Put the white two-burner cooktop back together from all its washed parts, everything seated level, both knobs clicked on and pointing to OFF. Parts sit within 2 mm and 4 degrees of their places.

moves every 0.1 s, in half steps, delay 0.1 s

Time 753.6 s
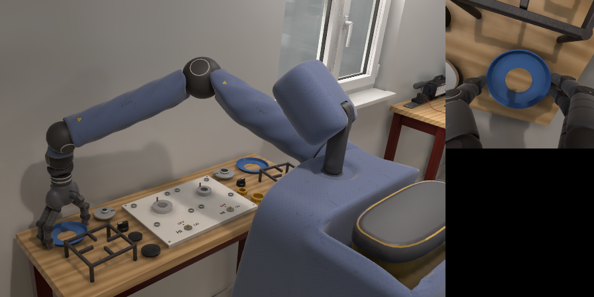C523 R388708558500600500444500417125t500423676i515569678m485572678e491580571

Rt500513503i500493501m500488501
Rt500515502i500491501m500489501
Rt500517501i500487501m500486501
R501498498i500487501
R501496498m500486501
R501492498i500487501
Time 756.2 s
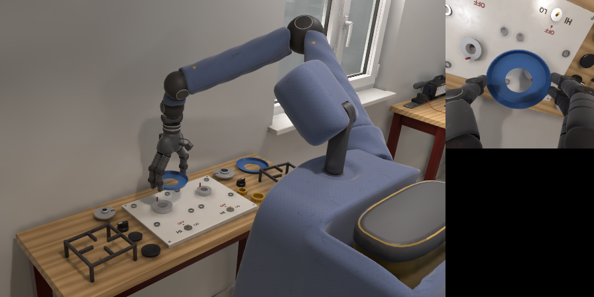C523 R468683611499600500445499417121t500425677i515568678m485569678e567553613

R604502569e595512526
R599510564e598546541
R587518558e592578553
R558530540e560568541
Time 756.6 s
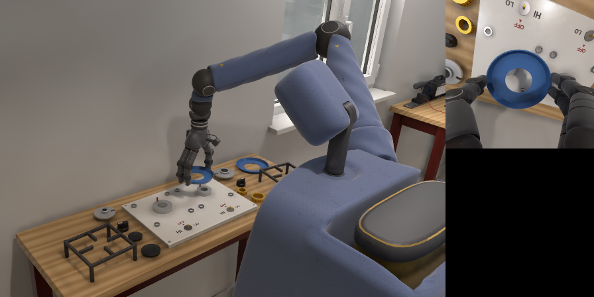C523 R490685626499600500445499417121t500425677i515568678m485569678e590557619

R526536516
R503524499
R498510495
R500504496
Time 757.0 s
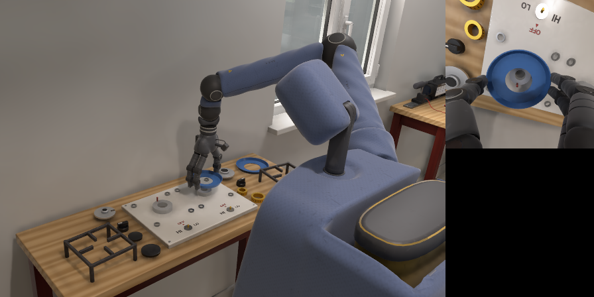C523 R495692630500600500445499417121t500425677i515568678m485569678e598566625

hold
hold
R499498497
hold
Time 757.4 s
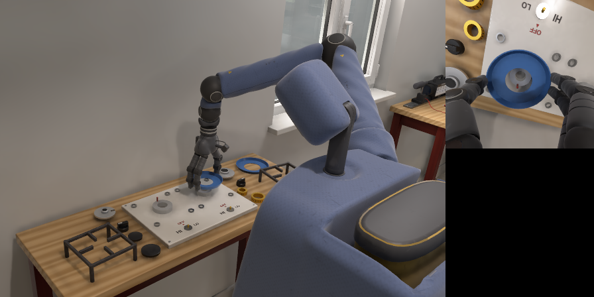C523 R496693630500600500444500417121t500425677i515568678m485569678e598567625

hold
hold
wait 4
R497496496
hold
